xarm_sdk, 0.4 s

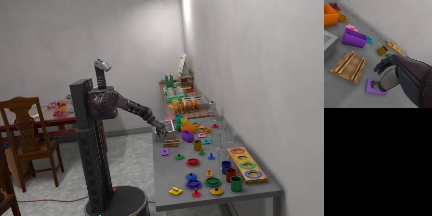R 492 -259 92, 5 0 -100, 98 -20 5, 25, tips 13 21 104, 20 58 106, 5 58 105, -9 34 56, -18 33 49. Base. Camera 767 -2028 752, -14 96 -25, 99 11 -11
arm.set_servo_cartesian([491.7, -259.4, 92.3, 177.2, -0.7, 78.4])
arm.set_gripper_position(260)
arm.move_thumb(12.6, 20.6, 104.2)
arm.move_index(19.7, 57.7, 105.7)
arm.move_middle(4.8, 58.1, 105.3)
arm.move_ring(-8.5, 33.9, 55.5)
arm.move_little(-18.3, 33.4, 49.3)
base.move(0.0, 0.0, 0.0)

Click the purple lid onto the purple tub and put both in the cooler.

arm.set_servo_cartesian([502.4, -314.9, 74.4, 178.1, 0.2, 96.2])
arm.set_gripper_position(262)
arm.move_thumb(12.8, 20.2, 104.1)
arm.move_index(19.7, 57.6, 105.8)
arm.move_middle(4.7, 58.2, 105.3)
arm.move_ring(-8.5, 33.3, 54.9)
arm.move_little(-18.0, 33.4, 48.7)
base.move(0.2, 0.0, 0.0)
